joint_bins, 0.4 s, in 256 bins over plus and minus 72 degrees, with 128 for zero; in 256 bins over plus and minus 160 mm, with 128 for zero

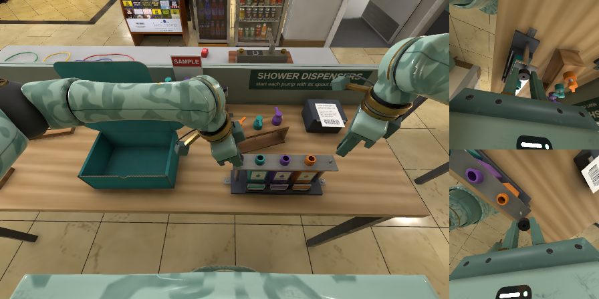R joints 79 64 -70 122 125 -119 -138, 405 -289 988, 0 1 -100, 81 -58 -1, 23. L joints 86 22 -90 112 98 -80 32, 402 -32 946, 6 -37 -93, 99 15 0, 24. Torso joints 329. Base. Head 0 55. Camera 141 0 1354, 57 0 -82, 0 -100 0

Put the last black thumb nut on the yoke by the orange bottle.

122 130 129 130 122 132 117 1 128 128 128 128 128 128 128 32 128 128 128 128 128 128
